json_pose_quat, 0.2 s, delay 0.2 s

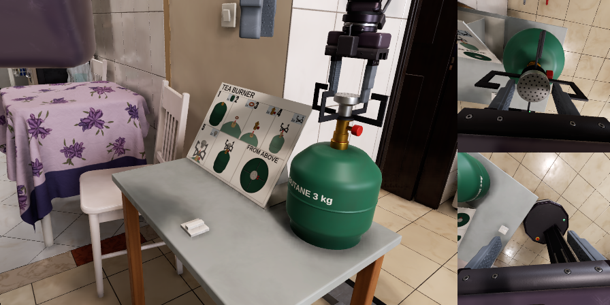R 323 -81 452, 0 0 -100, -56 -83 0, 110. L 620 91 331, 0 0 -100, 35 -94 0, 61. Camera 147 -447 450, 34 87 -36, 94 -35 4
{"right": {"position": [0.323, -0.081, 0.452], "rotation": [0.001, -0.956, 0.294, 0.002], "gripper": 0.110}, "left": {"position": [0.620, 0.091, 0.331], "rotation": [0.001, -0.984, -0.178, 0.001], "gripper": 0.061}}

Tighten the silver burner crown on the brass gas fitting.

{"left": {"rotation": [0.002, -0.998, -0.060, 0.002], "gripper": 0.046}}
